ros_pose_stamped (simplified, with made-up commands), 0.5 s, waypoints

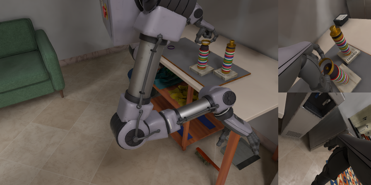R 299 -288 700, -8 -23 -97, 89 -46 3, 96, tips 15 -12 123, 26 105 124, 5 106 125, -16 106 122, -40 102 103. L 457 272 841, 0 0 -100, -100 -1 0, 28, tips 15 -17 109, 24 -76 109, 5 -44 67, -12 -41 60, -27 -38 54. Base. Camera -166 -732 1363, 19 78 -59, 96 -26 -4
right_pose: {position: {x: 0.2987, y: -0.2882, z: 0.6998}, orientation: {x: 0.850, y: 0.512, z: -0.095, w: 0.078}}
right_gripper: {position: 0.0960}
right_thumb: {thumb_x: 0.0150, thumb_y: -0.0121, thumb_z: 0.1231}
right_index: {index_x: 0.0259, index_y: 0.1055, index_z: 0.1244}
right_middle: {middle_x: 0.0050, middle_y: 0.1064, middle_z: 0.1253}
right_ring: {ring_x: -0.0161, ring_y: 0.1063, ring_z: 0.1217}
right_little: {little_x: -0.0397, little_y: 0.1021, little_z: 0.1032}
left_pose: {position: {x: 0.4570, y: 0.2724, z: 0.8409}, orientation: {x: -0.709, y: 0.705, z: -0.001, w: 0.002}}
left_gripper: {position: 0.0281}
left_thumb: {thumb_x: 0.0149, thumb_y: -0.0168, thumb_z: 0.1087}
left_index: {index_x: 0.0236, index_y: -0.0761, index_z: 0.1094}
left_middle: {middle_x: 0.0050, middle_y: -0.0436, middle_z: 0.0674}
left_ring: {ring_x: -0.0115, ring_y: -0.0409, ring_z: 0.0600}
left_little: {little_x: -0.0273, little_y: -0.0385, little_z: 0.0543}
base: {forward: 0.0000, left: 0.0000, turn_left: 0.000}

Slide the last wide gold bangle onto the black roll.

right_pose: {position: {x: 0.2985, y: -0.2880, z: 0.6998}, orientation: {x: 0.850, y: 0.512, z: -0.095, w: 0.078}}
right_thumb: {thumb_x: 0.0150, thumb_y: -0.0120, thumb_z: 0.1231}
right_index: {index_x: 0.0259, index_y: 0.1054, index_z: 0.1244}
right_middle: {middle_x: 0.0050, middle_y: 0.1063, middle_z: 0.1253}
right_ring: {ring_x: -0.0161, ring_y: 0.1062, ring_z: 0.1218}
right_little: {little_x: -0.0397, little_y: 0.1020, little_z: 0.1032}
left_pose: {position: {x: 0.4561, y: 0.2745, z: 0.8115}, orientation: {x: -0.709, y: 0.705, z: -0.001, w: 0.002}}
left_gripper: {position: 0.0136}
left_thumb: {thumb_x: 0.0154, thumb_y: -0.0205, thumb_z: 0.1083}
left_index: {index_x: 0.0236, index_y: -0.0724, index_z: 0.1086}
left_middle: {middle_x: 0.0050, middle_y: -0.0436, middle_z: 0.0673}
left_ring: {ring_x: -0.0114, ring_y: -0.0410, ring_z: 0.0600}
left_little: {little_x: -0.0271, little_y: -0.0386, little_z: 0.0542}
base: {forward: 0.0000, left: -0.0001, turn_left: 0.000}
